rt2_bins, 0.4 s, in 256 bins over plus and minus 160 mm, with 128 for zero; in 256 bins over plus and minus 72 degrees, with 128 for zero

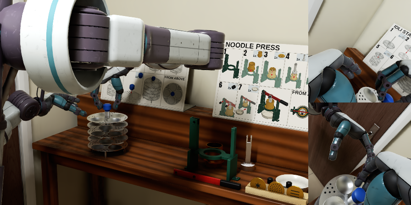R 730 31 197, 0 1 -100, -13 99 1, 39, tips 22 28 153, 34 87 154, 9 87 155. L 660 124 193, 60 -70 -39, -78 -63 -8, 109, tips 21 7 153, 34 -122 155, 9 -123 154. Base. Camera -841 -627 625, 93 28 -24, 29 -96 1

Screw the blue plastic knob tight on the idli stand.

0 128 127 128 128 127 199 173 128 128 128 128 128 128 128 128 128 128 128 128 128 128 128 23 128 128 128 128 128 128 128 128 128 128 128 128
